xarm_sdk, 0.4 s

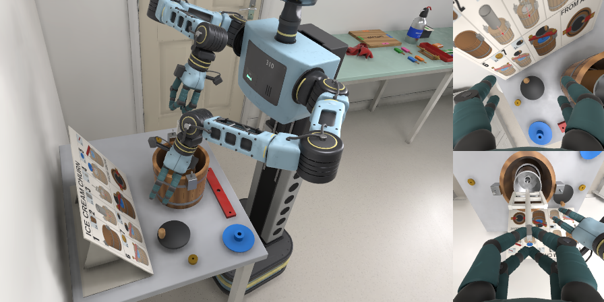R 415 -1 374, 37 -6 -93, 18 98 0, 1, tips 18 -7 130, 19 10 131, -19 5 130, -19 -4 131. L 523 139 229, 36 -8 -93, -62 -77 -17, 100, tips 19 58 131, 19 -58 131, -19 -58 131, -19 59 131. Base. Camera 797 737 952, -47 -59 -66, -84 53 12
right.set_servo_cartesian([414.8, -1.3, 374.3, 179.8, 21.8, 169.6])
right.set_gripper_position(6)
right.move_thumb(18.3, -7.3, 130.1)
right.move_index(18.6, 9.7, 130.8)
right.move_middle(-18.6, 5.2, 130.3)
right.move_ring(-18.6, -3.9, 130.8)
left.set_servo_cartesian([523.0, 138.9, 228.8, -169.4, -19.1, -42.3])
left.set_gripper_position(763)
left.move_thumb(18.7, 58.4, 130.9)
left.move_index(18.6, -58.1, 131.4)
left.move_middle(-18.6, -58.1, 131.1)
left.move_ring(-18.6, 58.5, 131.5)
base.move(0.0, 0.0, 0.0)

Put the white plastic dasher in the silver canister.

right.set_servo_cartesian([414.3, -2.2, 364.1, 179.4, 21.4, 170.0])
right.set_gripper_position(0)
right.move_thumb(18.5, 20.7, 111.4)
right.move_index(18.6, -32.3, 96.8)
right.move_middle(-18.6, -31.6, 98.4)
right.move_ring(-18.6, 35.6, 95.7)
left.set_servo_cartesian([522.9, 138.9, 228.8, -169.4, -19.1, -42.3])
left.move_thumb(18.7, 59.0, 130.9)
left.move_middle(-18.6, -57.7, 131.1)
base.move(0.2, 0.2, 0.0)
